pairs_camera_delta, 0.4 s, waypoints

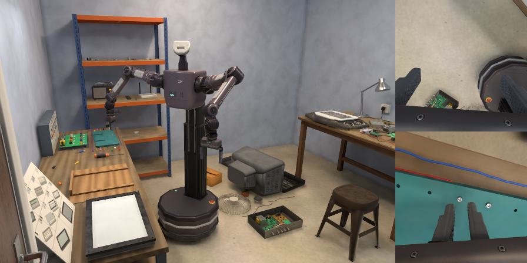R -756 -24 2475, 0 96 29, 66 22 -72, 18. L 77 158 1631, 0 96 29, -85 -16 51, 110. Base. Camera 1525, 0 -96 -29

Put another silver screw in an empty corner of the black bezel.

R: position x=+0 y=+31 z=+13 rotation rx=+0.0 ry=-0.1 rz=+0.1 | L: position x=+0 y=+0 z=+0 | base forward=+0 left=+0 turn_left=+0.0
